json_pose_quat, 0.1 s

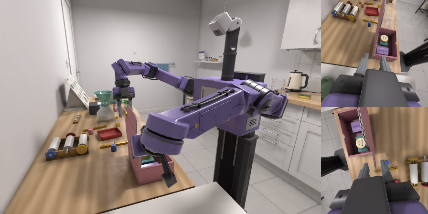R 573 -134 192, 7 31 -95, 97 -23 0, 35. L 643 168 179, -18 -77 -62, -98 22 0, 35. Base. Camera 855 575 447, -53 -80 -28, -83 55 1
{"right": {"position": [0.573, -0.134, 0.192], "rotation": [0.097, -0.772, -0.615, -0.126], "gripper": 0.035}, "left": {"position": [0.643, 0.168, 0.179], "rotation": [0.342, 0.561, -0.703, 0.272], "gripper": 0.035}, "base": [0.000, 0.000, 0.000]}

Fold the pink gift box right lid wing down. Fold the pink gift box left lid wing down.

{"right": {"position": [0.574, -0.131, 0.181], "gripper": 0.031}, "left": {"position": [0.641, 0.158, 0.172], "rotation": [0.343, 0.558, -0.705, 0.270], "gripper": 0.031}}
